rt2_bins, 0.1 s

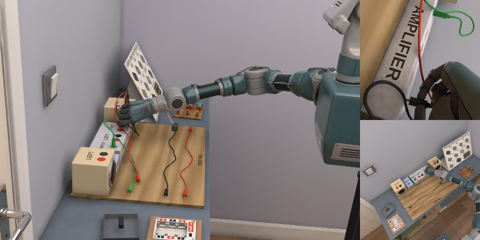R 769 -295 83, 85 -31 -43, 37 93 5, 0, tips 16 35 106, 20 56 108, 7 45 63, -10 43 57, -22 42 51. Base. Camera 379 1306 776, 9 -92 -38, -99 -13 6

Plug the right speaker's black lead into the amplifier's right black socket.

0 127 128 126 128 128 128 255 128 128 128 128 128 128 128 129 127 128 128 128 128 128 128 128 128 128
